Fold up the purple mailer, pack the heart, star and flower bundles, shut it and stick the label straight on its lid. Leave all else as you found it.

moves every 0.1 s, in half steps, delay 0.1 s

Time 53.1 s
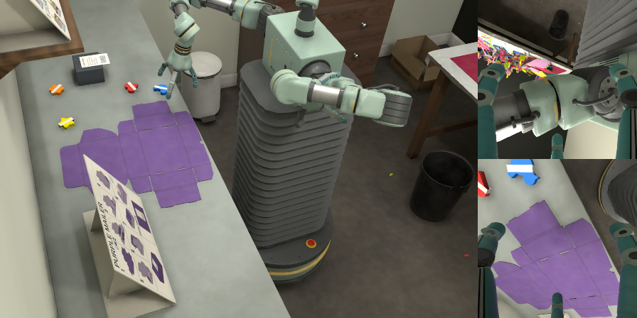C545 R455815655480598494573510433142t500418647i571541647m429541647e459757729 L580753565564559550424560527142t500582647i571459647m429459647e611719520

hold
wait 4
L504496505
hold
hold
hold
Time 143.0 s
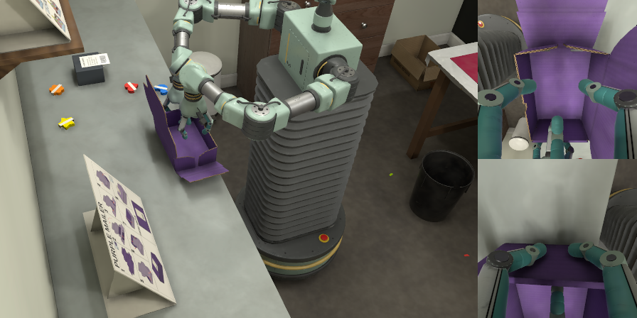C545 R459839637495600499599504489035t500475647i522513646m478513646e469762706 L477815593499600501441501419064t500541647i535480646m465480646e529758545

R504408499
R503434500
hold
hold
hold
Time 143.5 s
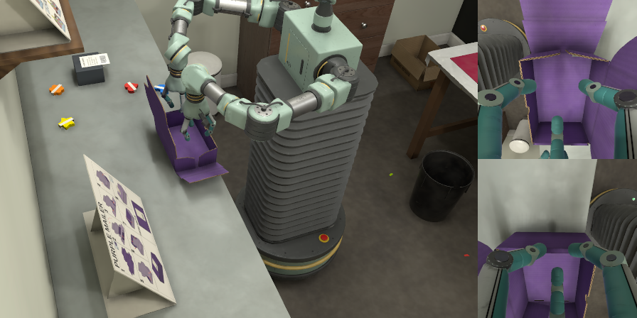C545 R460824637499600500599501489035t500475647i522513646m478513646e470753706 L478815591500600500441500419064t500541647i535480646m465480646e530757543

hold
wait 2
R504496502
R505496504
hold
R504498505
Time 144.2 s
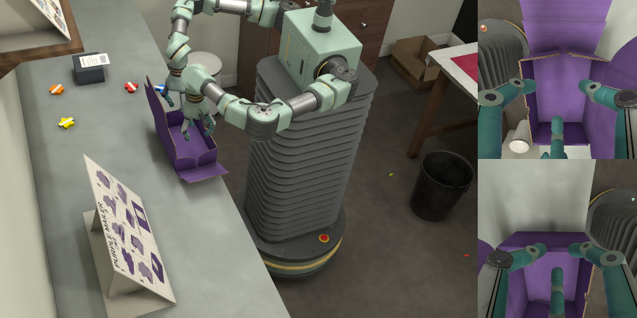C545 R460824637500600500599500489035t500475647i522513646m478513646e470752706 L478815591500600500441500419064t500541647i535480646m465480646e530757543

R502498503
hold
hold
R507502490
R511506482
R512514479
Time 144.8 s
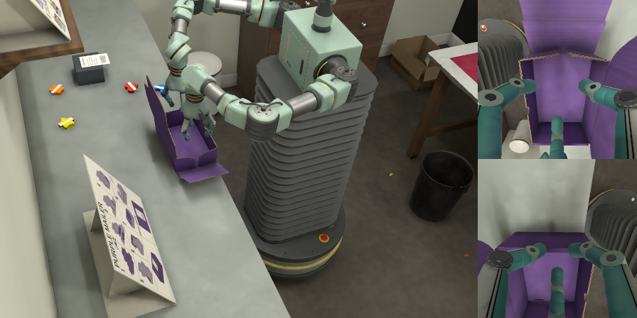C545 R460824637500600500599500489035t500475647i522513646m478513646e470752706 L478815591500600500441500419064t500541647i535480646m465480646e530757543

R508522487
R505524494
R502524499
R503520500
R503524500
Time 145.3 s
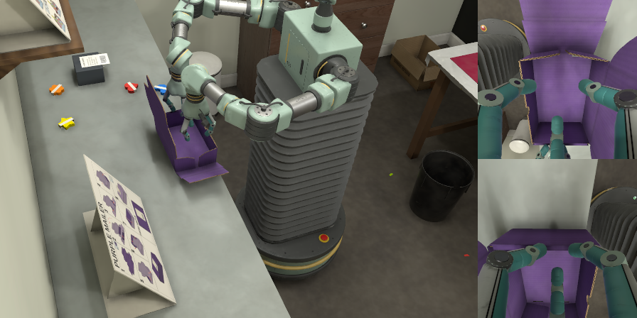C545 R461827634499600500599501489035t500475646i522513646m478513646e469755703 L478815591500600500441500419064t500541647i535480646m465480646e530757544

hold
Ri499499501
Rt500502500i498499500m503498499
Rt500505498i494496498m508496497
Rt500509497i490493496m512493495
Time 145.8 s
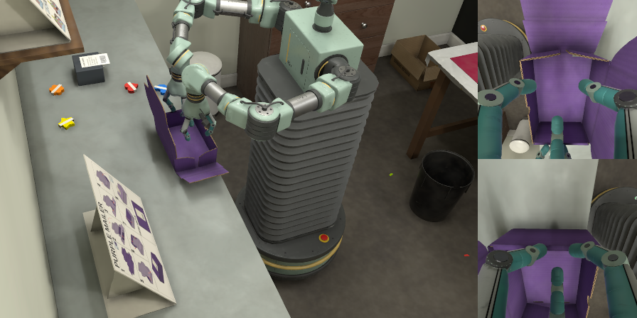C545 R461828634498600500599502489032t500476646i522514645m481511646e469755703 L478815591500600500441500419064t500541647i535480646m465480646e530757544

R504522502t500509497i489493496
R508516501499500496500m507496497 L504498495498504501500t500504500i504498500m496498500
R513496501t500499501i502501501m497502501 L516494471497522507500t500506500i505497500m495497500
R512474503t500487503i514508504m484509504 L529490444498542514500t500505500
R508470511t500480504i521512505m477514505 L540486422497558520500
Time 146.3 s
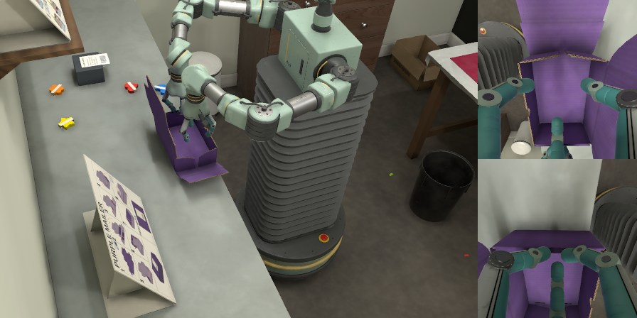C545 R461828634499600500599501489022t500478644i516509643m486508643e469755703 L479815588498600500434498424073t500545647i538478646m461478646e533757541

R500478517502502499500t500481503i519511504m480512504 L545486413498566524500
R499514516506502501500t500489501 L547486411499562523500
R500552510511502505500t500496500m494503500 L545488413503550518500
R501582502515500507500i502501500 L540490416513518508500
R504592495516500508500 L536494420525484497500
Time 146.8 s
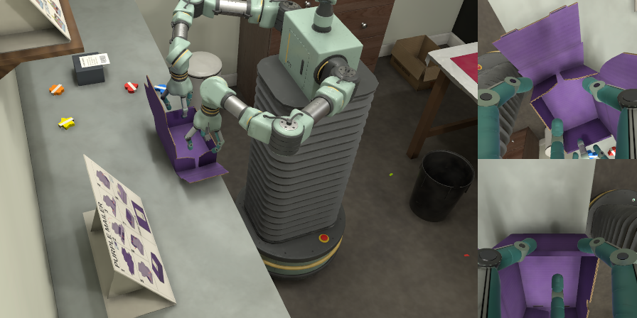C545 R461829636499600503599502488063t500460647i534520647m466520647e469755704 L486813573485599503414489451075t500546647i539477646m461477646e547756528

R506584491512500506500 L534496424535458490500
R509568489 L534500424538448485500
R507552490 L539510417539450486500
R506540495 L545526408539458492500
R505526496 L554542397538470497500
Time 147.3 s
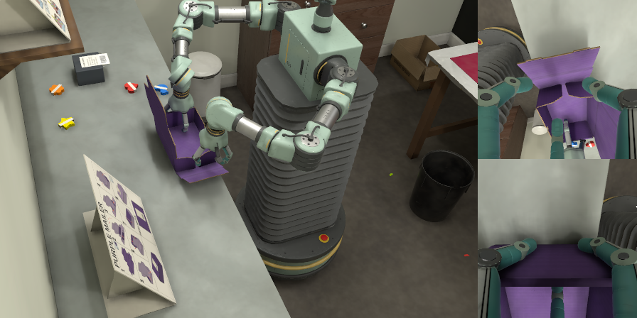C545 R461844634496599510599505488064t500460647i535520647m465520647e469763696 L492813558489597521428507431075t500546647i539477646m461477646e562761519

L558554389535478504500
R504514502 L555570396531484505500
Rm498501502 L547584411525488507500
Ri498501499 L528604447516492505500
Rt500502500 L512614479
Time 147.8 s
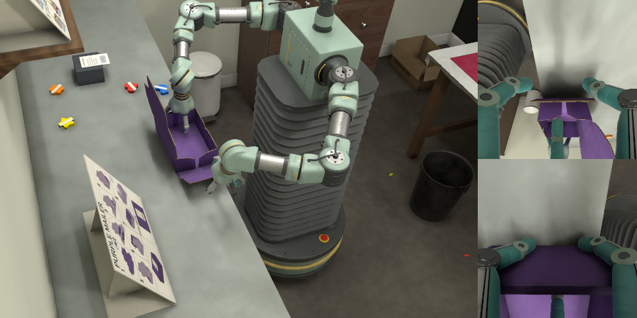C545 R462845634495600508599506488064t500459647i536519647m467519645e469764696 L502825540483590540437521425075t500546647i539477646m461477646e581770513

Rm497502503 L503592500
Ri497502500m496502503 L499558506
L501524504
Rt500502499m495502503
hold
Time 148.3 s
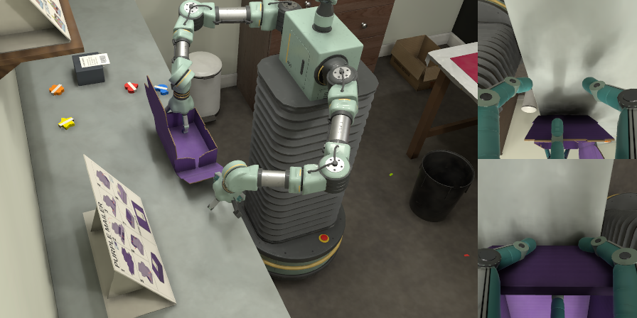C545 R462845634496600508599505488064t500459647i536520646m467520645e469764697 L502839539482589542438523425075t500546647i539477646m461477646e583778513

Ri496501500
Rt500503500m494502504
Ri496502500
Rm493502504 L500498503
L498498504
Rm492503503
Ri495502500
hold
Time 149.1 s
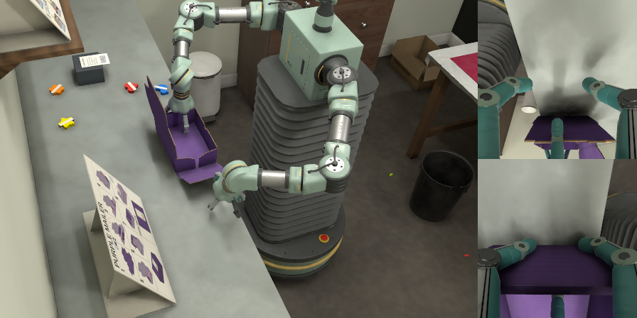C545 R462845634496600507599505488064t500460647i535520647m467519646e469765697 L502839539482589542438522425075t500546647i539477646m461477646e583778513

Rt500503499i495501499m491503503
hold
Rm490503503
L493496517507500503500
L480494547520500508500
Rm489504503 L469486572527502510500
L464476586525502511500
Rt500504500 L461466590517502507500m496499501
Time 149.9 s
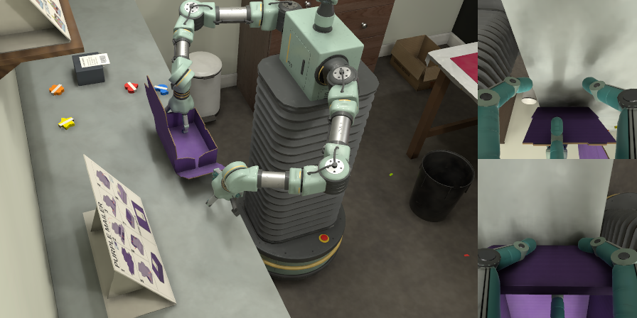C545 R462845634496600507599505488063t500460646i535520647m467519646e469765697 L499838547478583551437528428074t500546647i539477646m462478646e582781514

Rm489504503 L466450579514500505500m497499501
Rm488504503 L467448584511500505500
L461454593
L458466602501500502500
Rt500502499 L456476606496500498500
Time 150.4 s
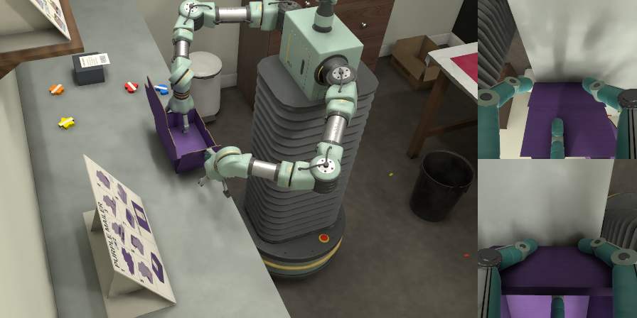C545 R461845634496600507599505488063t500461647i534521647m466520646e469765697 L493830561476579556436531430076t500546647i539477646m460477647e577781515

L459488599490500497500
Rm488504502 L465502587486500495500
Ri496500499 L470518574484500495500
Rm487504502 L474532566483500493500m496498500
Rt500501500 L478544558475500489500m493496501
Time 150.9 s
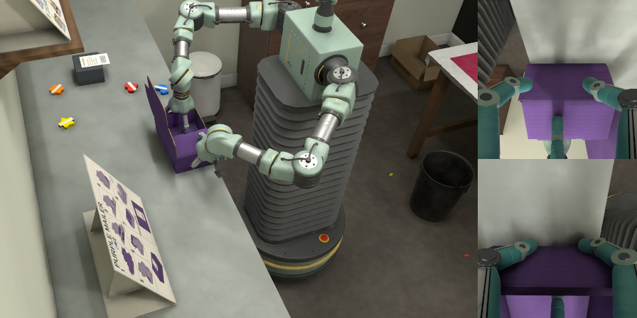C545 R462845634496600507599505488063t500461646i534520647m466520646e469765697 L486829578478583551436527428072t500546647i539477646m464479646e564781520

Rm487504503 L483552545465500483500
L488544528463500483500m496498500
hold
R504514502506500501500
Ri497500500 L500506503t500499500i498500500
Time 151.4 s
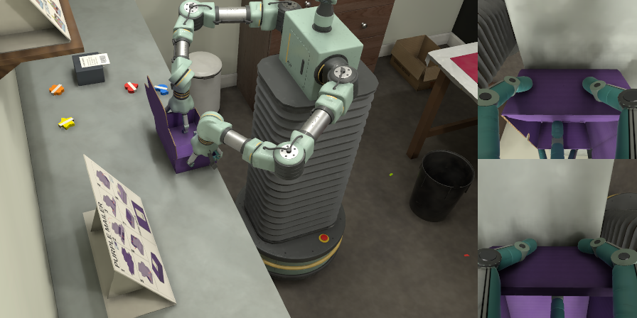C545 R462845634496600507599505488063t500460647i534520646m466520646e469765697 L483837584485593535438519424079t500546647i540477646m457475646e552779526

L501504502497500500500t500495499i494503499m506503500
Lt500493499i492504499m508505500
Rt500501500 Li492504499
Rm487504504 Lt500494499i492503499m508505499
Ri498500500 L500500503497500500500t500494499m508504499
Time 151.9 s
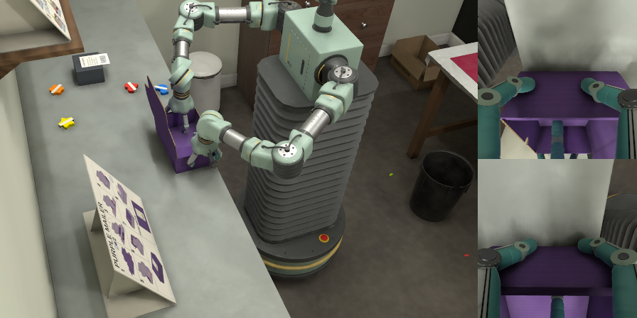C545 R462845634496600507599505488063t500460647i534520647m466520646e469764697 L483838584486593533439518423073t500544646i538480646m459477646e551779527

Rm486504504 L500502503492500496500i492502499m508504499
Ri498500499m486505503 L500504503485500493500t500494500
L500506503479500491500
L501508502479500491500i493502499m507504499
Lt500494499i493502499m507505499
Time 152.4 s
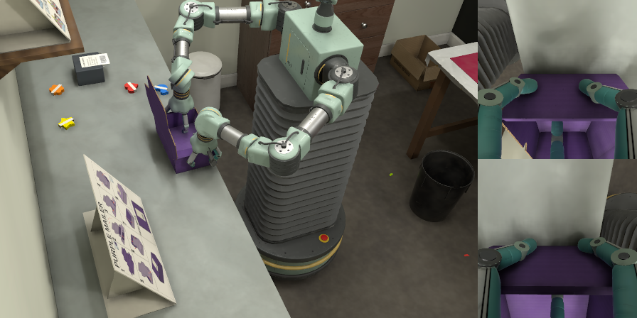C545 R462845634496600507599505488063t500460647i534520646m466520647e469764697 L483838584489596526439514422066t500540646i534482646m462478646e548777528

Rm485505503 Lm507504499
Lt500494499i494502499
Li494502500m507504500
Rt500501499i498500500m485505502
Lt500495500i494502500
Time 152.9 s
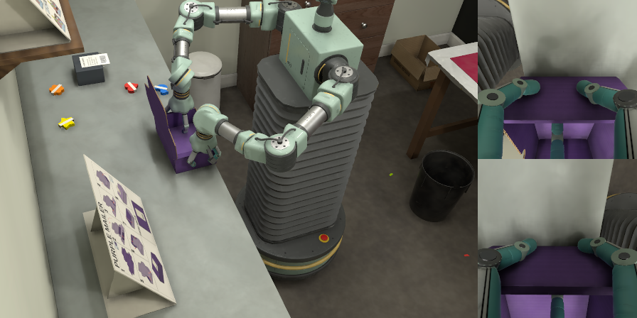C545 R462845634496600507599505488063t500460647i534520646m466520647e469764697 L483839584491597521440511421059t500537646i532484645m465480646e545775530

L501500502499500498500t500495500m507504499
L501504502492500496500t500494500i494502499e484490512
Rm485506502 L501508502485500493500t500494499i493502499
Ri499500500 L501510502481502491500t500494499m508504499
L501512502480502490500t500494499i494501499
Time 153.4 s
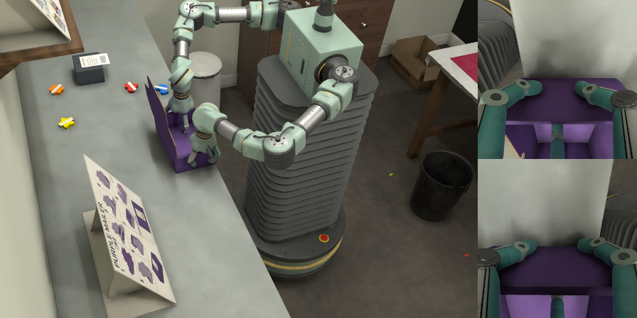C545 R462845634496600507599505488063t500460646i534520646m466520646e469764697 L483840583493599515440508420053t500534646i528486646m468481646e542773532

Rt500500501 L501510502484502492500i494501499m507504499
Rm485506503 Lt500495499i494501499m506504499
hold
Lt500495499i494501499m505503499
Ri499501500 Lt500495499
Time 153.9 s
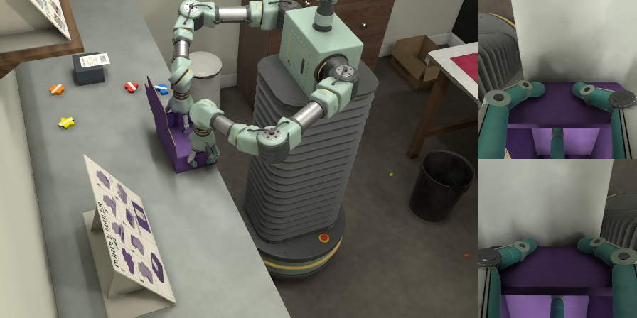C545 R462845634496600507599505488064t500460647i534520646m466520646e469764697 L483841583496600508440504420045t500531646i526487645m473484646e539772534

L501502502500500500500i495501499
Rm484506503 Lt500495499i495501499m504502499
hold
Li495501499
L501504502499500498500t500495499m504502499
Rt500500499 L502508499496500498500i495501499
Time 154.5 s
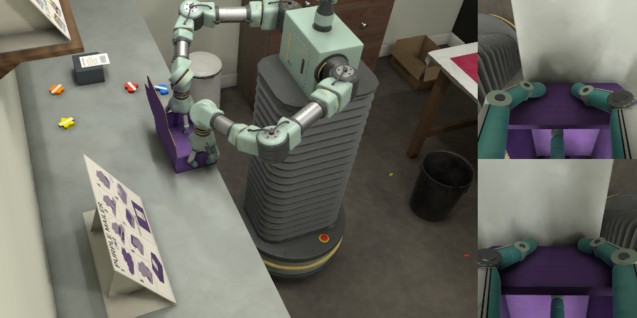C545 R462845634496600507599505488064t500460647i534520646m466520646e469764697 L483841583496600508440504420043t500530646i525488645m474485645e539772534

Rm484507503 L502512499492500496500
Ri500501500 L503514498492500496500t500495499i494501499m505503499
L502512499t500495499i493502499m506504499
Rt500501500 Lt500494499i493502498m507504498
Lt500493499i492503498m507504498
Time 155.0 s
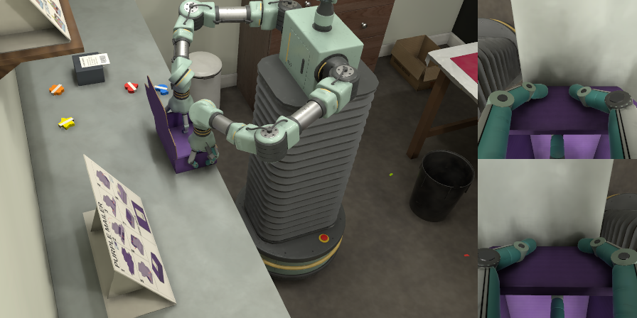C545 R462845634496600507599505488064t500460646i534520646m465520646e469764697 L484842582498600504440502420035t500526645i521490645m477486645e538771536

Lt500493498i491503497m508505498
Lt500492497i490504496m510506497
Rt500500501 Lt500491497i489503496m512507496
L503504500t500490497i489503496m513508495
L503506500499502498500i488502496m514509495
Rm483507503 L504510499496502498500t500489496m515510494
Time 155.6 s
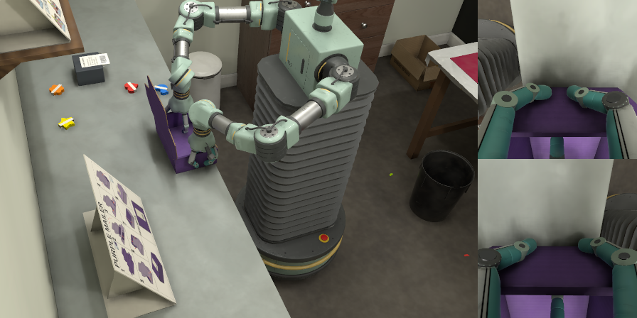C545 R462845634496600507599505488064t500460647i535520646m466520646e469764697 L483843582498600503440501420029t500523645i518493644m478487644e538771536

L503512498495502496500t500489495i487502495m516511493
L505514496495500496500t500488495i487502494m517512492
L505514496495500496500i486502494m518513492
Lt500487494i485503493m519513491
Ri500499500 Lt500486494i484503493m520514491
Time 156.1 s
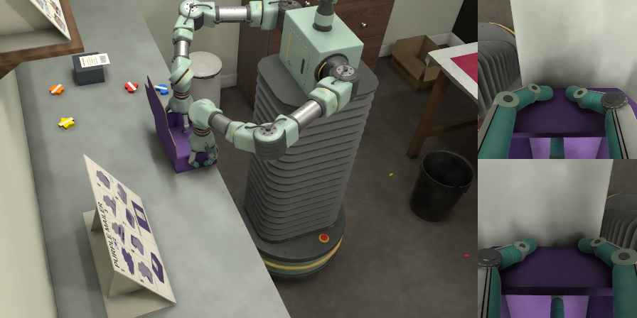C545 R462845634496600507599505488064t500460647i534520646m465520647e469764697 L483843582498600501440500420027t500521645i516494643m478487644e537771537

Lt500486493i483503492m521515489
hold
Lt500485492i482503491m522516488
hold
Lt500484492i480503490m524517487
Rm484508502 L505512496
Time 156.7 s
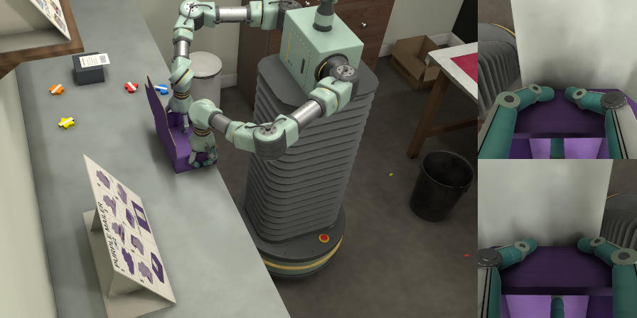C545 R462845634496600507599505488064t500460647i535520646m465520647e469764697 L484843582499600500440499420025t500520644i515495643m478487644e537771537

Lt500483492i479503489m526518486
Lt499482491i478503488m527518485
Li477503488m527519484
Lt499482490i477504487
Lt499481490i476504487
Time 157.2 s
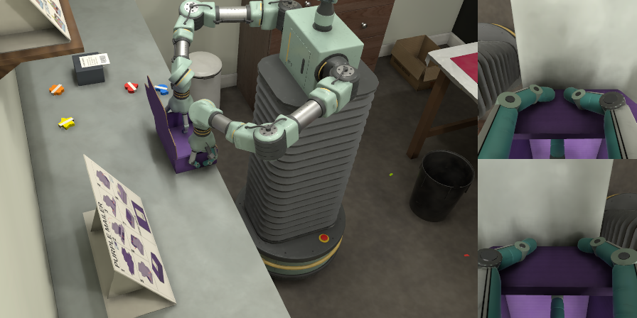C545 R462845634496600507599505488064t500460647i535520646m465520647e469764696 L484843582499600501440500420023t500518644i514495642m478487644e537771536

Lt499481489i476503486m528520483
Lt499481489i475503486m529520482
L503512498t499481489i475503485m530520481
L500500500500500500500t499480488i474504484m531521480
Rt500500499 Lt499481489m533521477
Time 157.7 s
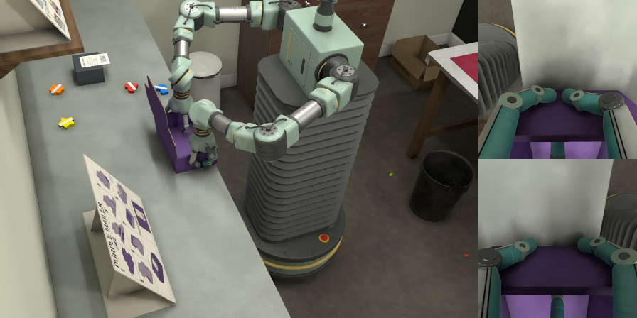C545 R462845634496600507599505488064t500460647i535519646m466520647e469764696 L484843581499600500440500420017t500515642i511497642m480489642e537771536

hold
Ri500501500 Lt499484491i477503486m527516480
Rm483508502 L501498502500500500500t499484491
Lt499484491m528517479
Rm482508502 Lt499484490i476503485
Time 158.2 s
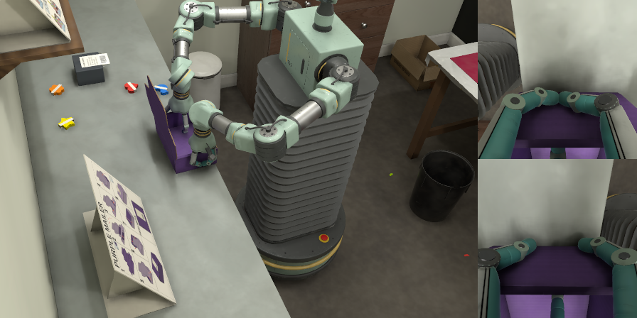C545 R462845634496600507599505488064t500460646i535520647m466520646e469764697 L484844581499600500440499420005t500510641i507498640m487494641e537771536

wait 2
Lt499484490m529517477
hold
Lt499485490m529517476
Lt499485490
Rt500501501 Lt499485490
Lt499485490
Rm482508503 Lt499485490i476502484
Lt499485490
Lt499485490m529516476
Lt499485490m529516477
Rt500500499 Lt499485490
Lt499492495i487503492m518510489
L499502506500502497500t500499499i498500499m502501499
Lt500501500i501499500m499500500
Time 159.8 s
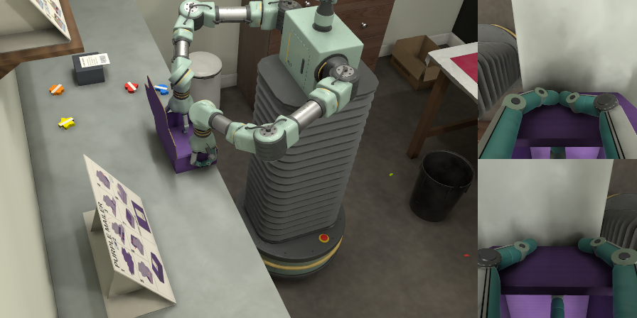C545 R462845634496600507599505488064t500460646i535520647m466520647e469764697 L484843581499600500441499420006t500511642i508499641m487494642e537771536

L499500506t500502500i502498500m498499500
L497498507t500503500i503498500m498499500
L497494507
L497492507i502498500m499499500
Rm481509502 L497490507i501498501
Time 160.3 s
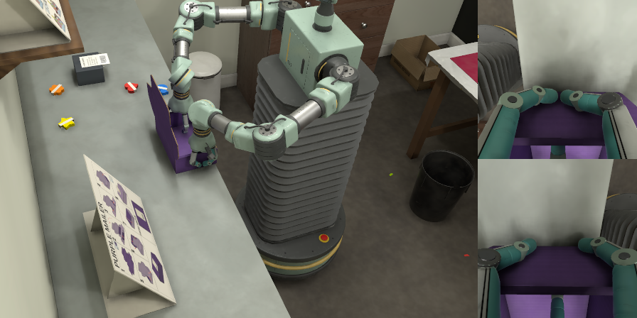C545 R462845634496600507599505488064t500460646i535520647m466520647e469764697 L484843581500600500440500420013t500514642i511497641m484492642e536771537

L497490507i500498501m502501500
hold
L496492505i499498500
hold
Lt500498499i498498499
hold
Li497498499
L498480504t500497498
L500450503
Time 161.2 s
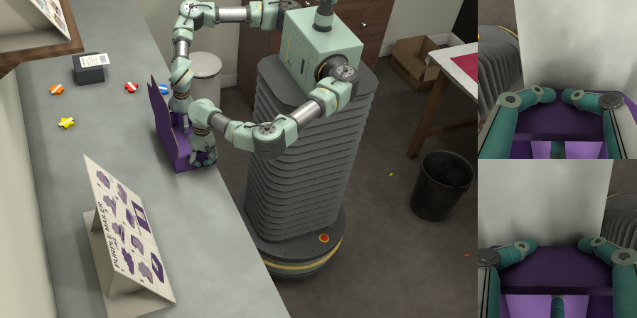C545 R461845634496600507599505488064t500460646i535520647m466520646e469764697 L484843582501600500440500420014t500516642i513496642m486493642e536770537

L500418500i496499499
Rm480509502 L502398499t500496499
Rt500500501 L499400506t500496499
L492424520t500496498
L488456528t500497498m501501499
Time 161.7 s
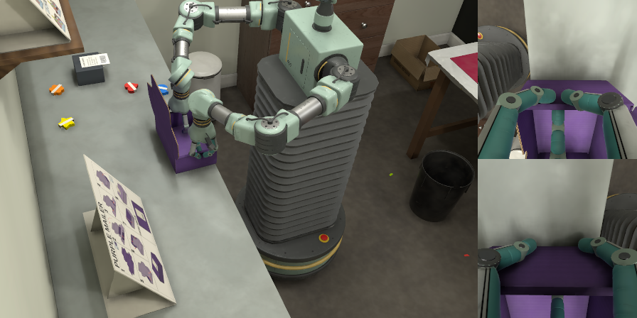C545 R461845634496600507599505488064t500460647i535520647m465520647e469764697 L484831581500600500440500420012t500514642i511495642m486493642e537762536

L492492523t500504502i504497502m498499501
Rt500500499 L494512512500500500500t500509505i509496504m496497503
L498520504t500511505i510495504m494495504
L500522500t500509503i508495503m495496503
L502520499t500505502i505496502m496497502
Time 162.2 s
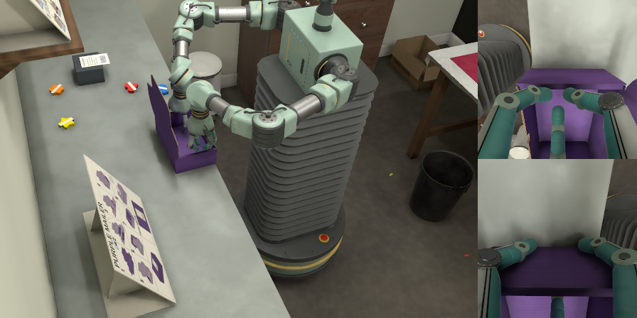C545 R461845634496600507599505488065t500460647i535520647m465520646e469764697 L482827585500600500440500420022t500519645i516491644m483491644e535761538

Rm482509502 L503522500t500505502i504497502
Lt500506503i505496503
Lt500507503i506496503
Lt500508503
Lt500509504i507495504
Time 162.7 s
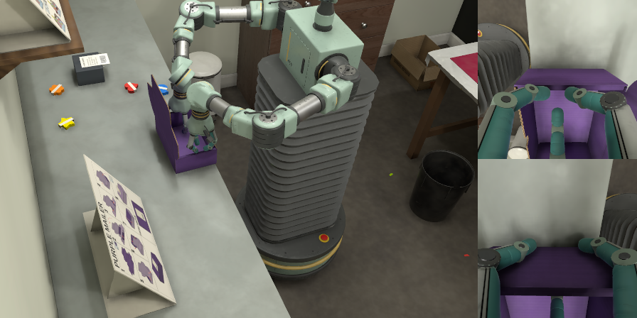C545 R462845634496600507599505488065t500460646i535520647m464520646e469764696 L482828585499600499440499420027t500520644i517491644m479488646e534761539

Lt500510504i508494504
Rm483509502 Lt500511504i509493504
R504494499t500492500i507504500m475514500 L503504498t500521504i517488504m493496500
R502450499t500487500i511506500m469518498 L503474498t500533503i528482503m486491500
R503402498m467519497 L503456498t500545500i538476500m479488500
R502360499m488507497 L505458496t500542496i539476497m480488501
